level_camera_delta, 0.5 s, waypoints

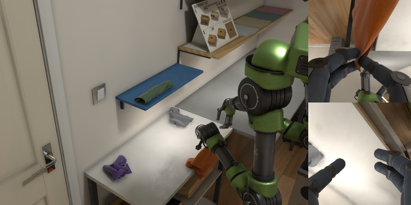R 380 931 1408, -24 95 19, 28 26 -92, 44, tips 0 -31 145, 12 30 146, -12 30 146. L 306 910 1216, 51 71 49, -69 0 72, 0, tips 0 6 143, 12 -8 145, -12 -7 145. Camera 1093, 1 50 87, 100 -1 0

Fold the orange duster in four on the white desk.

R500500500500500500499t500500500i500499500m500500500 L526504486496496504500t500494498i500505498m500505498
